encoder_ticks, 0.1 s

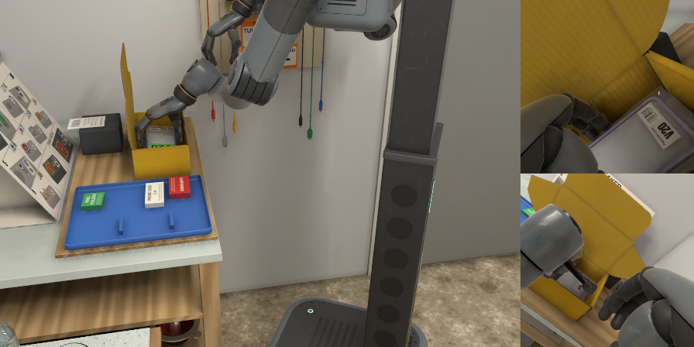R joints -9 32 -19 133 27 -73 4, 446 -173 1041, 0 1 -100, 85 52 0, 36, tips 16 21 124, 26 73 125, 6 73 124, -15 73 121. L joints 24 4 -57 63 -22 -75 100, 555 22 862, 9 6 -99, -85 -52 -11, 85, tips 17 6 124, 28 -96 125, 6 -96 125, -17 -97 121. Torso joints 848. Base. Camera -192 1213 1490, 31 -82 -47, -94 -35 -1
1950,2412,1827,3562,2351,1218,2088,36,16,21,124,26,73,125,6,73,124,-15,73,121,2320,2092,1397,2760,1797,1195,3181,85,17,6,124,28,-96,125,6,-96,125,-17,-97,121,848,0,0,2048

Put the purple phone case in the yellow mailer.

1950,2412,1827,3562,2351,1218,2088,36,17,21,124,25,73,125,6,73,125,-15,74,121,2324,2082,1398,2719,1806,1227,3191,70,17,-8,126,27,-90,126,6,-92,125,-17,-95,121,848,0,0,2048
